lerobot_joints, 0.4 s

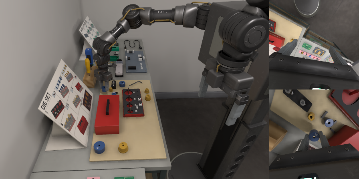R joints 86 40 -124 68 -55 10 86, 574 -443 65, 1 0 -100, -58 81 0, 34. L joints 146 34 -121 136 -60 33 -171, 371 229 421, 0 0 -100, 0 100 0, 110. Torso joints 877. Base. Camera 713 523 755, -27 -76 -59, -95 32 2
{"right_j1.pos": 86.4, "right_j2.pos": 40.0, "right_j3.pos": -124.0, "right_j4.pos": 67.5, "right_j5.pos": -54.7, "right_j6.pos": 10.2, "right_j7.pos": 86.0, "right_grip.pos": 31, "left_j1.pos": 145.6, "left_j2.pos": 33.7, "left_j3.pos": -121.0, "left_j4.pos": 135.9, "left_j5.pos": -59.6, "left_j6.pos": 33.5, "left_j7.pos": -171.2, "left_grip.pos": 100, "t1.pos": 877.0, "forward.pos": 0.0, "left.pos": 0.0, "turn_left.pos": 0.0}

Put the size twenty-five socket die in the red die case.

{"right_j1.pos": 91.7, "right_j2.pos": 42.8, "right_j3.pos": -119.9, "right_j4.pos": 91.4, "right_j5.pos": -61.4, "right_j6.pos": 0.3, "right_j7.pos": 96.6, "right_grip.pos": 22, "left_j1.pos": 145.6, "left_j2.pos": 33.7, "left_j3.pos": -121.0, "left_j4.pos": 135.8, "left_j5.pos": -59.6, "left_j6.pos": 33.4, "left_j7.pos": -171.3, "left_grip.pos": 100, "t1.pos": 876.9, "forward.pos": 0.3, "left.pos": 0.0, "turn_left.pos": 0.0}
